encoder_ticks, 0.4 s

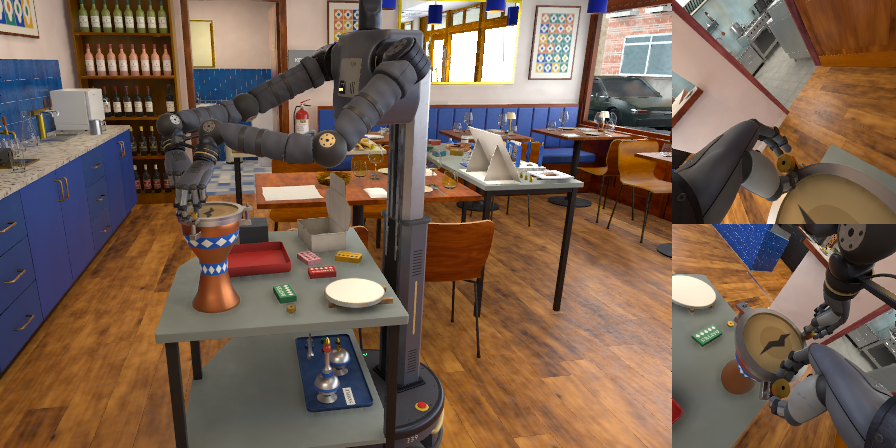R joints 62 13 -62 49 90 -70 -68, 622 -42 297, 0 0 -100, -1 100 0, 30, tips 17 24 124, 24 68 125, 7 70 125, -10 41 58, -22 40 53. L joints 48 8 -48 69 1 -94 80, 653 131 297, 0 0 -100, -71 -70 0, 30, tips 15 -25 124, 24 -70 125, 6 -70 125, -10 -41 58, -22 -40 53. Torso joints 929. Base. Camera 921 1419 666, -45 -84 -30, -88 47 0
2749,2200,1344,2602,3075,1254,1271,30,17,24,124,24,68,125,7,70,125,-10,41,58,-22,40,53,2592,2139,1504,2829,2061,982,2961,30,15,-25,124,24,-70,125,6,-70,125,-10,-41,58,-22,-40,53,929,0,0,2048

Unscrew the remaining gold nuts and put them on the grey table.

2699,2295,1308,2833,2870,1427,1772,30,17,24,124,24,69,125,6,70,125,-10,41,61,-21,39,55,2570,2254,1477,2942,2201,1160,2697,31,15,-24,124,24,-69,125,6,-71,126,-10,-40,64,-21,-40,56,929,0,0,2048
